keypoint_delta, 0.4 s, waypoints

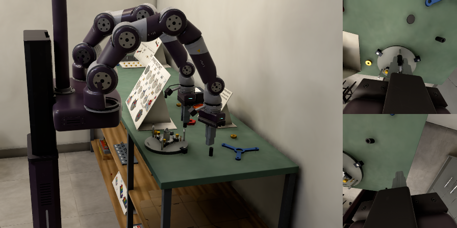R 171 636 1478, 0 100 0, 65 0 -76, 0. L 86 639 1718, 0 100 0, 30 0 -95, 15. Base. Camera 756, 1 34 94, 100 -4 0

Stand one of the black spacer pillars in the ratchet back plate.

R500500500 L499508499498499505501499496 B500500500
